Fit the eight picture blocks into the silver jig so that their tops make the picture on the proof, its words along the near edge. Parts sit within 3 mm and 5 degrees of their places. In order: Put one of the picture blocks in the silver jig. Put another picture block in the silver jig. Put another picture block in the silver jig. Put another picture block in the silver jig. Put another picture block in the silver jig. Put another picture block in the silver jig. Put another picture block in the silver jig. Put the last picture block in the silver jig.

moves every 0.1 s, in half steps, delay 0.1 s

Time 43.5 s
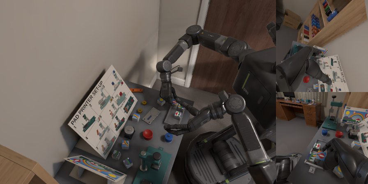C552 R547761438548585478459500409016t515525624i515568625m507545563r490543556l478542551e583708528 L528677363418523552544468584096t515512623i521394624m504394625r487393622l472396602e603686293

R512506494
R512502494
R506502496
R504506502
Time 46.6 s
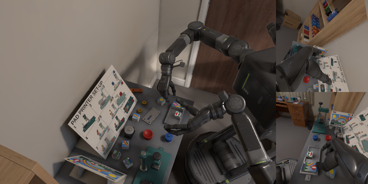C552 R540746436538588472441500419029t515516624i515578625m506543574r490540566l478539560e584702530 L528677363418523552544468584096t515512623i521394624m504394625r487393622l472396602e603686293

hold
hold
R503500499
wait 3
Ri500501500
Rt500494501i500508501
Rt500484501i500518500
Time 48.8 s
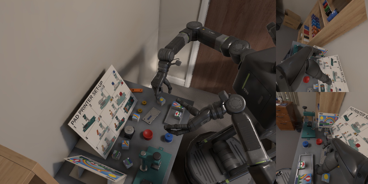C552 R527737432529588463422500438041t515509618i515586621m506543574r490540566l478539560e579701528 L528677363418523552544468584096t515512623i521394624m504394625r487393622l472396602e603686293

R439496480502542501500t500505494i500496493
R441496480502542501500t499500500i499501501
R441498480501540503500t500506499i500497500m500500499r500500499l501501499
R441502480499540502500t500501499i500499498m500501500r500500501l501500500
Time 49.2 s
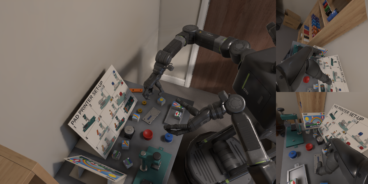C552 R514736428518588457407501462030t516516608i516578609m506543574r490540566l478539560e573703523 L528677363418523552544468584096t515512623i521394624m504394625r487393622l472396602e603686293

R442504481499540502500t501504499i501496499m500500499r500500499l500500499
R443508480500540500500t501508498i501492498m500500497r500501498l500500498e467512462
R443514480502542501500t500499499i500500499m500500501r500500501l500500501e463512456
R447528481502542501500m500500501r500500501l500500501
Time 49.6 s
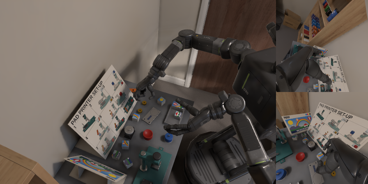C552 R501737425505588453401500489023t516520607i516574608m506544573r490540565l478539559e567706515 L528677363418523552544468584096t515512623i521394624m504394625r487393622l472396602e603686293

R455542483499540502500t500495500m500500502
R468560487499540502500
R480572491500540500500
R491572491502534501500
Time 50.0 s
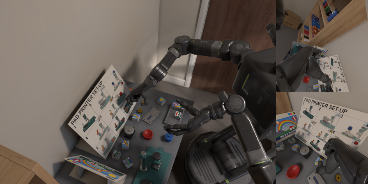C552 R491746421492588453402500517027t516518606i516576607m506544574r490540566l478539560e562711506 L528677363418523552544468584096t515512623i521394624m504394625r487393622l472396602e603687293

R497562492502526501500
R502536496500514500500
R503512499500506500500
hold
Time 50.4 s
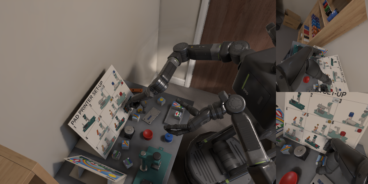C552 R489758420484588456406500535027t516517606i516576607m506544574r490540566l478539560e561719501 L528677363418523552544468584096t515512623i521394624m504394625r487393622l472396602e603687293

hold
R503498499
R502512496
R500538496
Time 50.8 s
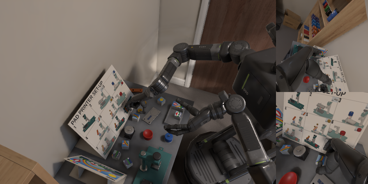C552 R489758420483588456407500536027t516517606i516576607m506544574r490540566l478539560e561719501 L528677363418523552544468584096t515512623i521394624m504394625r487393622l472396602e603687293

R501556494e505518489
R501556494e505518489
R500538496e502514492
R503520499
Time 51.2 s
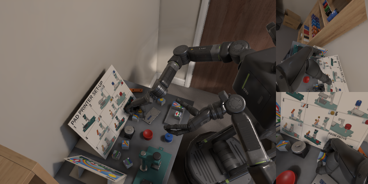C552 R488769419483588456407500536027t516517606i516576607m506544574r490540566l478539560e562722499 L528677363418523552544468584096t515512623i521394624m504394625r487393622l472396602e603686293

hold
hold
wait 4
R500496500
hold
